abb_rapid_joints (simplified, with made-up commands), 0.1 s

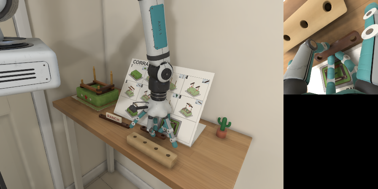R joints 6 53 114 0 13 -27, 492 -46 853, 0 0 -100, 94 35 0, 21, tips 0 -18 146, 99 -32 140, 11 16 146, -10 16 146, -100 -32 140. Torso joints 841. Base. Camera 118 -485 1257, 52 76 -39, 83 -55 3
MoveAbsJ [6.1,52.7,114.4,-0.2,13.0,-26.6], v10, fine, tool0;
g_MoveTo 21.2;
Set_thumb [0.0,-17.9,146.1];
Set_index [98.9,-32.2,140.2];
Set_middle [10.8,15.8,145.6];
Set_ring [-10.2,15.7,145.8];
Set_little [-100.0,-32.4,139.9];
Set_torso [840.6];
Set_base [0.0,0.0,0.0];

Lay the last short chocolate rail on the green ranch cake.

MoveAbsJ [1.3,49.1,117.7,-0.4,13.3,-26.6], v300, fine, tool0;
g_MoveTo 6.7;
Set_thumb [0.0,-5.0,139.3];
Set_index [93.9,-30.2,143.2];
Set_middle [6.5,7.0,140.6];
Set_ring [-6.2,5.7,140.8];
Set_little [-99.5,-32.3,140.7];
Set_base [-0.1,-0.2,0.0];
